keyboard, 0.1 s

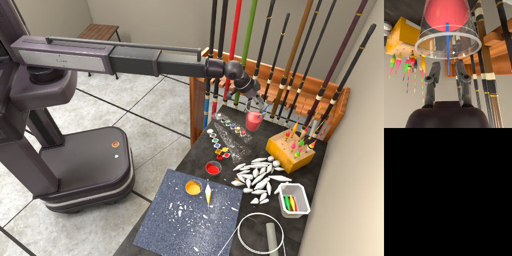R 280 691 772, 66 74 -11, 16 0 99, 26. Camera 841, 0 74 68, 100 1 0

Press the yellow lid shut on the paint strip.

> r1 l1
